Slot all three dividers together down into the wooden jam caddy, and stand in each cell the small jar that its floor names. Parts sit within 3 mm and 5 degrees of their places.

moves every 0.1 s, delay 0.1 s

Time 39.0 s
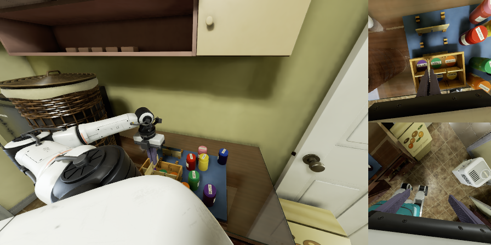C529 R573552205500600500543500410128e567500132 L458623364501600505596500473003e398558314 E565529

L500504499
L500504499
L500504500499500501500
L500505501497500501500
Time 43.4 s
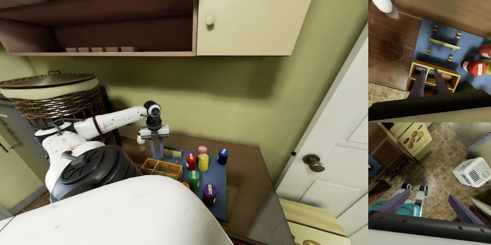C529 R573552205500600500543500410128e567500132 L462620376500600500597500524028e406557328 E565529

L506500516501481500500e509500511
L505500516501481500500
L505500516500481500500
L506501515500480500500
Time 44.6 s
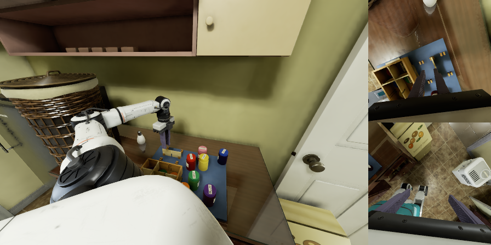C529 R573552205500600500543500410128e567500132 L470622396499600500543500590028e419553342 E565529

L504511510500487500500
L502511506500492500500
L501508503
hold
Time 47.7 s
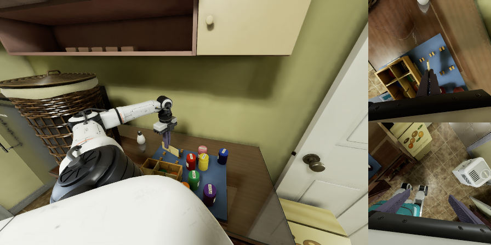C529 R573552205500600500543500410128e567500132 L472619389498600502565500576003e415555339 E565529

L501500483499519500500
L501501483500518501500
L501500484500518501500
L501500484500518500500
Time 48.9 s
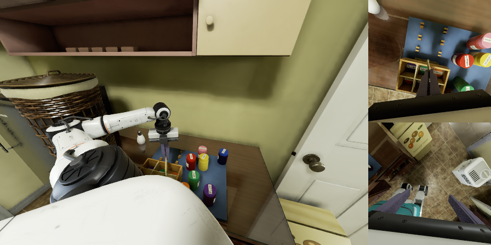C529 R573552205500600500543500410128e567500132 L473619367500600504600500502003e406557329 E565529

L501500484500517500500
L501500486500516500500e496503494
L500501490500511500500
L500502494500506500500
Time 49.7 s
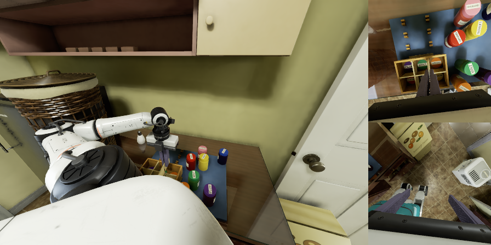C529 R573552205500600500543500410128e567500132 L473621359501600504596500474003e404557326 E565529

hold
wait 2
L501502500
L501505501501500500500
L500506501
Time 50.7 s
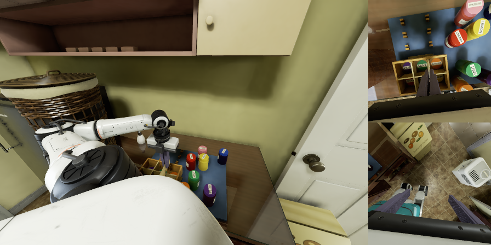C529 R573552205500600500543500410128e567500132 L474624359501600505596500474003e404556326 E565529

L500505501497500500500
L500507501496500501500
L500510501497500501500
L500511501e502502502
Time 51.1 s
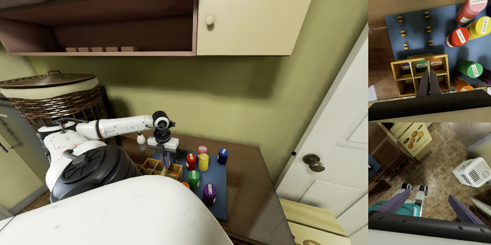C529 R573552205500600500543500410128e567500132 L474626360500600501596500474003e405556328 E565529

L500510501e501504500
L500509501
L500509500
hold
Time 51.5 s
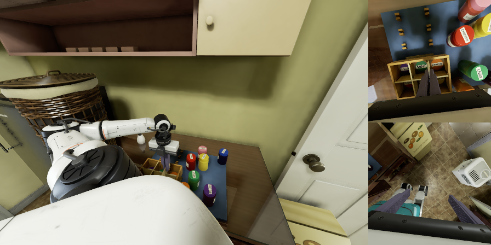C529 R573552205500600500543500410128e567500132 L474630360500600500596500474003e406557329 E565529

L500507500
hold
hold
L500509500
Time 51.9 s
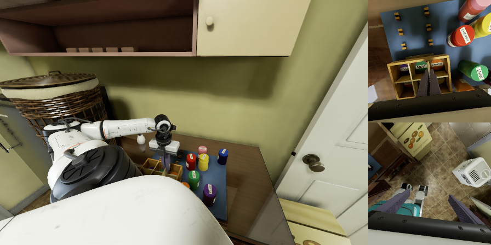C529 R573552205500600500543500410128e567500132 L474630360500600500596500473003e406556329 E565529

L500510500
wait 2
L500513500
L500515500
hold
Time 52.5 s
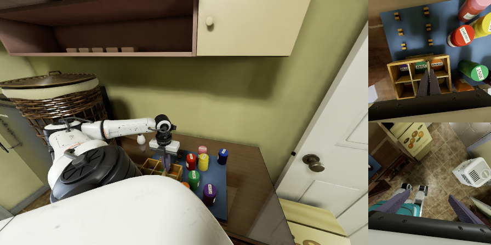C529 R573552205500600500543500410128e567500133 L474630361499600500596501473003e407556330 E565529

hold
L497509501
L495504501
L496503501502500502500
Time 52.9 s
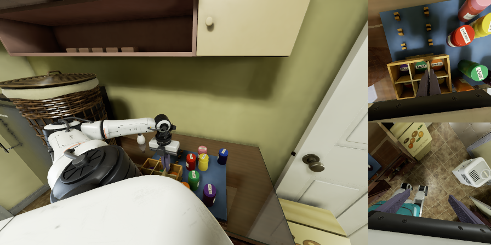C529 R573552205500600500543500410128e567500132 L473630360501600499596499474003e405556328 E565529

L497503501503500505500
L497503501501500500500
L496503502499500494500e490507485
L497503501500500499500
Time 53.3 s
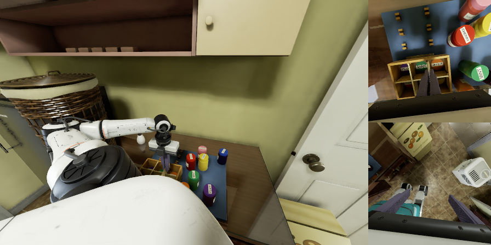C529 R573552205500600500543500410128e567500132 L473630360503600500596497473003e404557327 E565529

L498503501502500507500
L498503501501500503500
L497503501499500494500
L497503501499500496500
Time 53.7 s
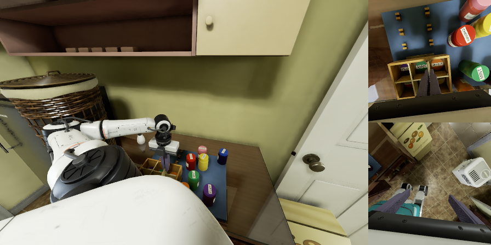C529 R573552205500600500543500410128e567500132 L473630360503600499596497474003e404557327 E565529

L498503501501500503500
hold
hold
hold
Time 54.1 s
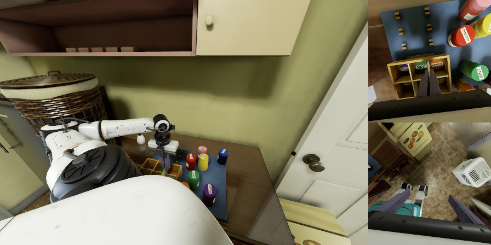C529 R573552205500600500543500410128e567500132 L473630360501600500596499474003e405556328 E565529

hold
L499503500501500501500
L500503500
L500505500
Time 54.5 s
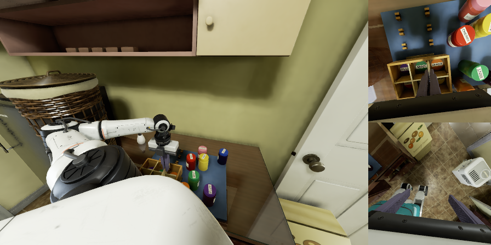C529 R573552205500600500543500410128e567500132 L473630360500600500596500474003e406556328 E565529

L500507500
L499508500
L499510500
hold
hold
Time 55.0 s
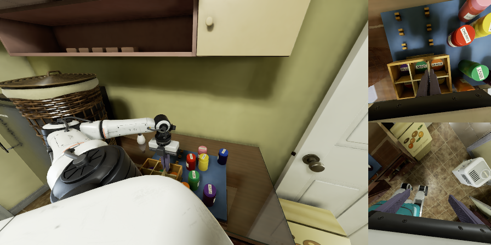C529 R573552205500600500543500410128e567500132 L473630360500600500596500473003e406556329 E565529

hold
L501507500
L503503499e502502501
L504503499501500502500e504501505
L503502499502500503500e505500506
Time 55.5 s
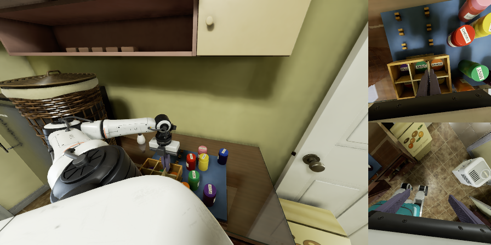C529 R573552205500600500543500410128e567500132 L474630360497600501596503474003e407556330 E565529

L503502499500500497500
L502503500498500492500
L501503500500500497500
L502502500502500505500
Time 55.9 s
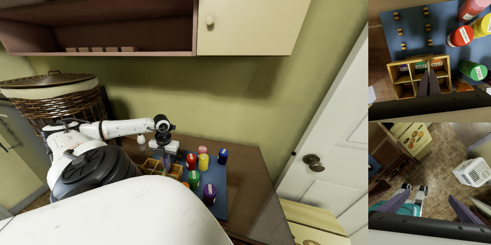C529 R573552205500600500543500410128e567500132 L474630360501600500596499473003e406556328 E565529

L502502500501500501500
L501503500498500493500
L501502500499500494500
L502502500501500501500
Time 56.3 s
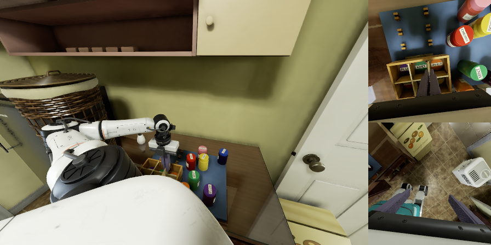C529 R573552205500600500543500410128e567500132 L474630360502600500596498473003e405556328 E565529

hold
hold
hold
L501502500
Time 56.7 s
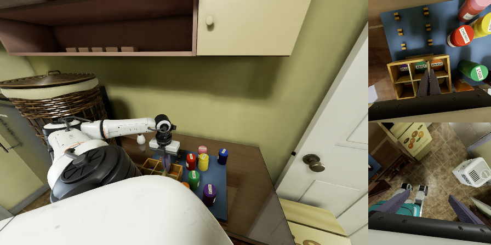C529 R573552205500600500543500410128e567500132 L474630360500600500596500473003e406556329 E565529

L501503500
L500504500
L500506500
L500508500
L501510500
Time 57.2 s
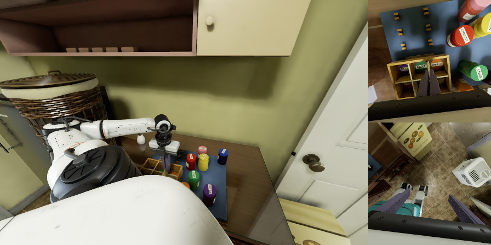C529 R573552205500600500543500410128e567500132 L474630360500600500596500473003e406556329 E565529

hold
L500510500
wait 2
L500513500
L500515500e501504499
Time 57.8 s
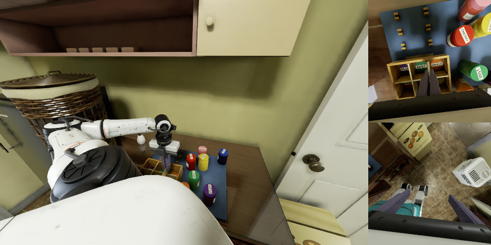C529 R573552205500600500543500410128e567500133 L474630360500600500596500473003e406555330 E565529

L500515500501500500500
hold
hold
L500509500
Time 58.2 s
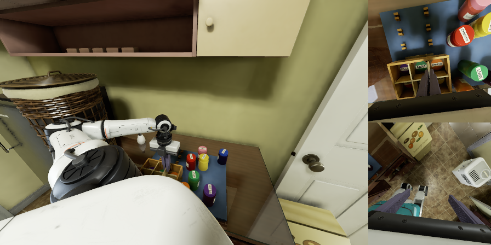C529 R573553205500600500543500410128e567500133 L474630361499600500596501473003e407556330 E565529

L500504500
L500502500
hold
hold
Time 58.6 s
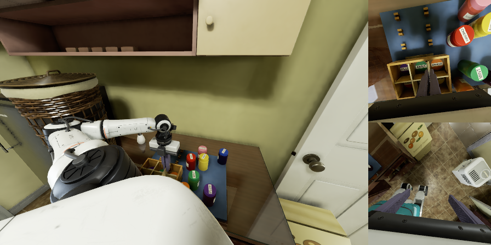C529 R573552205500600500543500410128e567500132 L474630360500600500596500473003e406556329 E565529

hold
L501501500
L500500500
L500499499
hold
L500501499
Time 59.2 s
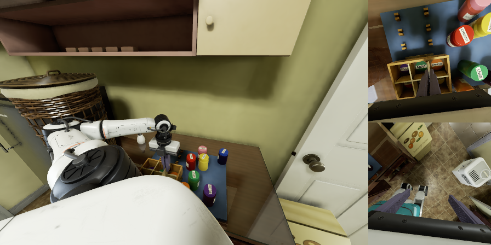C529 R573552205500600500543500410128e567500132 L474630360500600501596500473003e406556328 E565529

L500502499
L500504499
L500506499
hold
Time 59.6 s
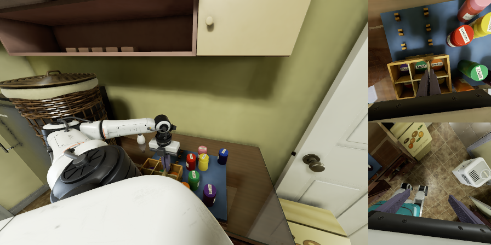C529 R573552205500600500543500410128e567500132 L474630360500600501596500473003e406556329 E565529

L500507499
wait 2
L500502499
L500499499
L500498499e499504498
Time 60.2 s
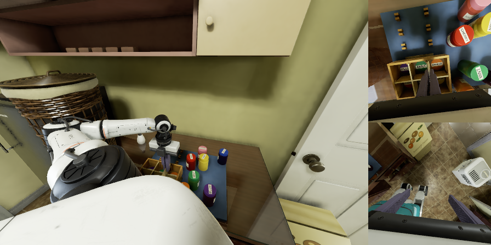C529 R573552205500600500543500410128e567500132 L474630359500600501596500473003e406555328 E565529

hold
hold
hold
hold
L500501500
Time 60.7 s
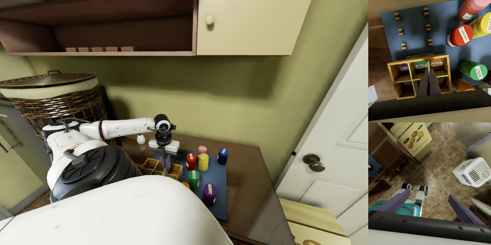C529 R573552205500600500543500410128e567500132 L474629359500600501596500473003e406556328 E565529

L500503500
L500505500
L500506500
L500505500
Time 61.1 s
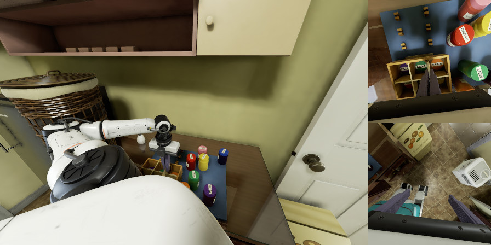C529 R573552205500600500543500410128e567500132 L474631359500600500596500473003e406556329 E565529

hold
hold
hold
L500505500
L500509500
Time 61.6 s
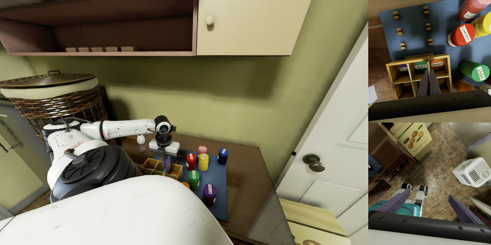C529 R573552205500600500543500410128e567500132 L474632359500600500596500473003e406556329 E565529

L500511500
L500511500
L500509500
L500508500
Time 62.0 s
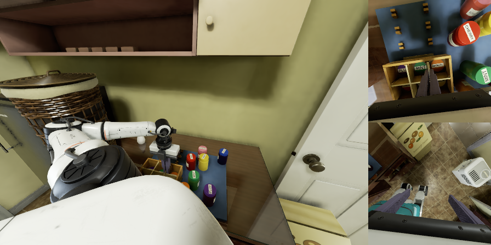C529 R573552205500600500543500410128e567500132 L474635359500600500596500473003e406556329 E565529

L500507500
L500507500
L500508500
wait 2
L500504500
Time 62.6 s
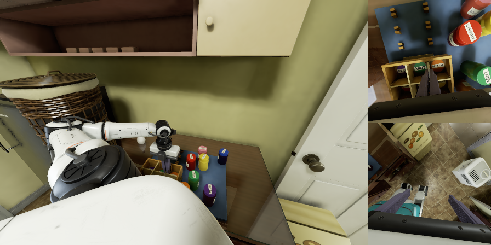C529 R573552205500600500543500410128e567500132 L474636360500600501596500473003e406555330 E565529

L500502500499500500525e500504499
L500501500
hold
hold
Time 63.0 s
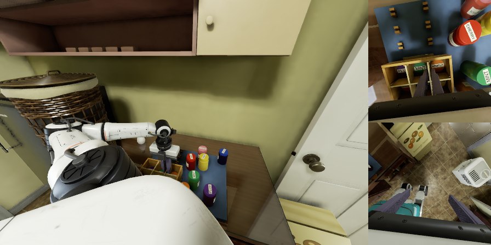C529 R573552205500600500543500410128e567500132 L474636359500600500596500473028e406556329 E565529

hold
hold
L500491500
L501480499
L503469497
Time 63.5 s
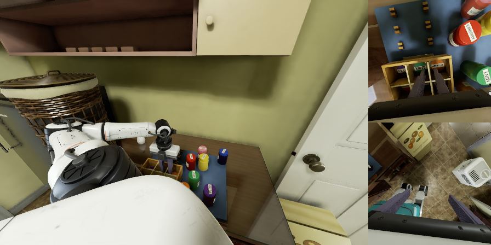C529 R573552205500600500543500410128e567500132 L474633359500600500596500473028e406556329 E565529

L508463495500500500540e503502503
L518467488
L529476482
L537487478
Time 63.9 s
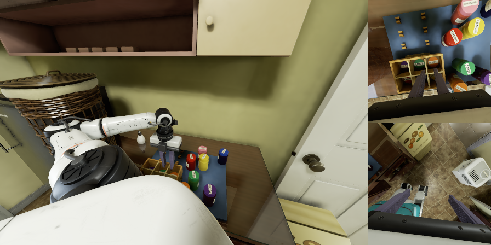C529 R573552205500600500543500410128e567500132 L480619356500600500596500473032e410555333 E565529

L541496475
L542500474
L542500474
L543500473
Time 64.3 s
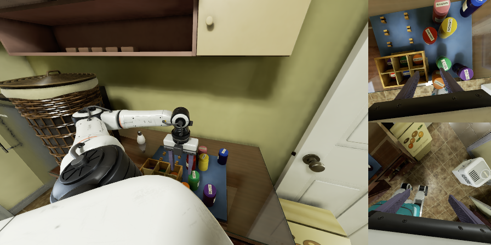C529 R573552205500600500543500410128e567500132 L500617344499600501596501473068e425549347 E565529

L543500474
L541500475
L538500476
L530500481
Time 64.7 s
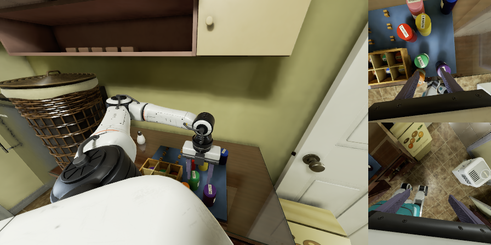C529 R573552205500600500543500410128e567500132 L516617334499600500596501473068e447543357 E565529

L520500488e527491504
L510500494
hold
hold
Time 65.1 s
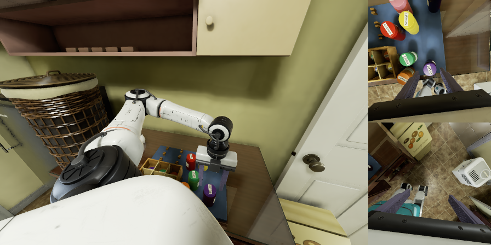C529 R573552205500600500543500410128e567500132 L523617329500600500596500473068e455540358 E565529

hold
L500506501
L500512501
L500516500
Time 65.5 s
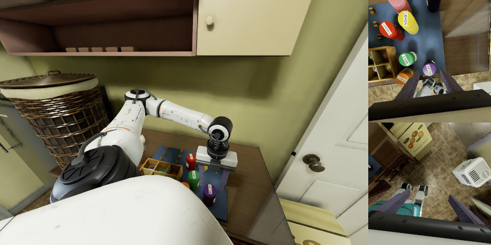C529 R573552205500600500543500410128e567500132 L523619330500600500596500473068e455541359 E565529

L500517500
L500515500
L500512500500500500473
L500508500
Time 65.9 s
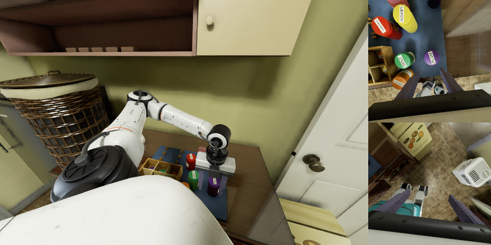C529 R573552205500600500543500410128e567500132 L523625330500600500596500473068e456542359 E565529

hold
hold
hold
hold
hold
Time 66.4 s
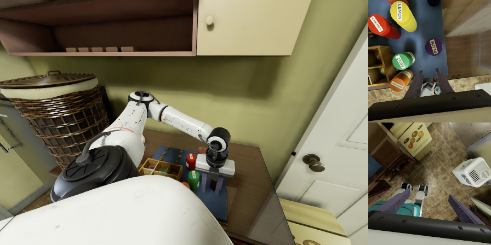C529 R573552205500600500543500410128e567500132 L523627330500600500596500473041e456543359 E565529

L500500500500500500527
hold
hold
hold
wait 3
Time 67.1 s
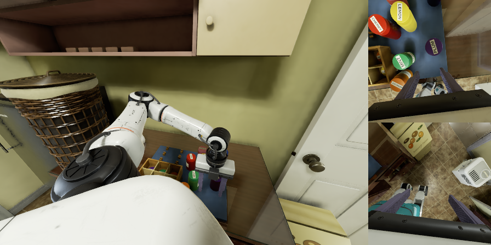C529 R573552205500600500543500410128e567500132 L523627330500600500596500473068e456543359 E565529

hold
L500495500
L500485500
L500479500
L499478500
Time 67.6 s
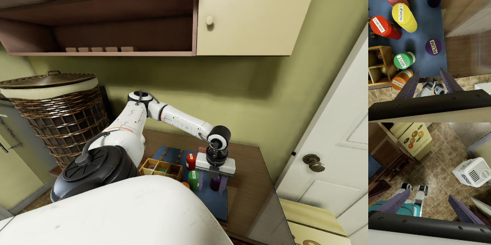C529 R573552205500600500543500410128e567500132 L523623330500600500596500473068e455542359 E565529

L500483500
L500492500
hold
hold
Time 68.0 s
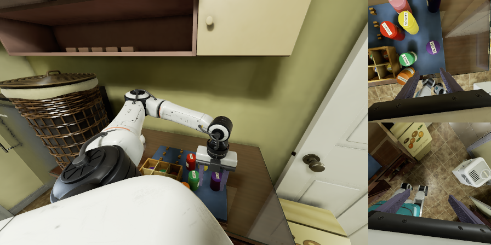C529 R573552205500600500543500410128e567500132 L523617330500600500596500473068e454541358 E565529

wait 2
L506500509
L512500519
L519500529
L524500536e514493501
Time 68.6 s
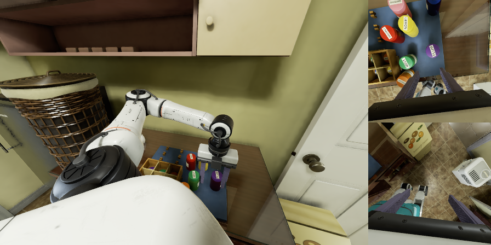C529 R573552205500600500543500410128e567500132 L528617337500600500596500473068e457541359 E565529

L521500532e513494501
L514499522
L507500511
hold
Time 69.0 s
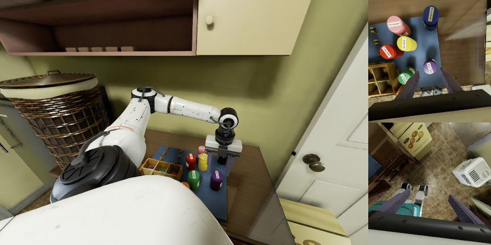C529 R573552205500600500543500410128e567500132 L534617347500600500596500473068e461539359 E565529

hold
hold
hold
L500506500
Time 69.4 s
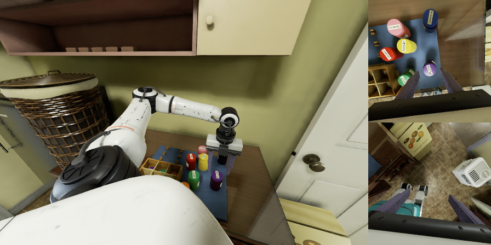C529 R573552205500600500543500410128e567500132 L534617347500600500596500473068e461539359 E565529

L500512500
L500516500
L500517500
L500515500
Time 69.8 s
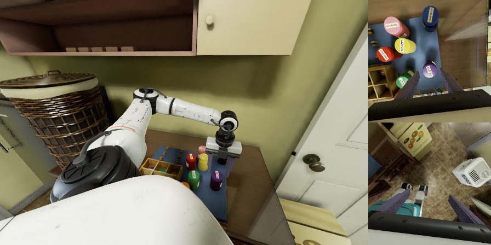C529 R573552205500600500543500410128e567500132 L535622347500600500596500473068e462540359 E565529

L500512500500500500473
L500507500
L500504500
hold
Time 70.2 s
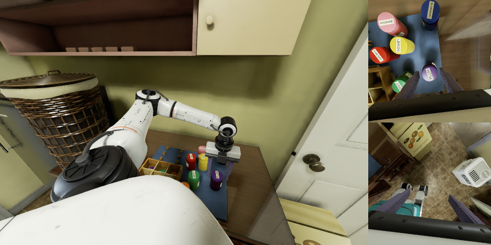C529 R573552205500600500543500410128e567500132 L535626347500600500596500473068e463541359 E565529

hold
hold
hold
hold
L500489500500500500490
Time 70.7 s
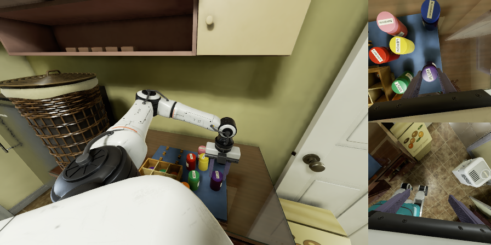C529 R573552205500600500543500410128e567500132 L534626347499600500596501473049e463541359 E565529

L500478500
L499463500
L496452500
L488449503
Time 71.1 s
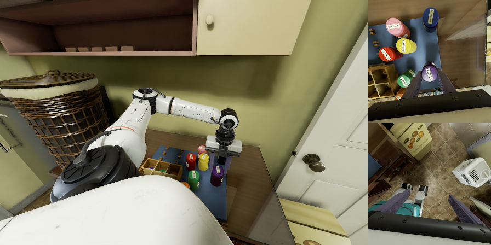C529 R573552205500600500543500410128e567500132 L534613347500600500596500473049e460539359 E565529

L478454506
L466466509
L456478512
L450489513
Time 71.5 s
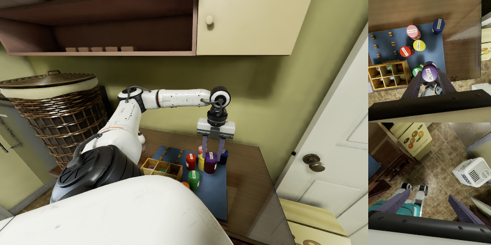C529 R573552205500600500543500410128e567500132 L520598351500600500596500473048e445541356 E565529

L449496514
L449499514
L449500514e459526477
L449500514e461524474
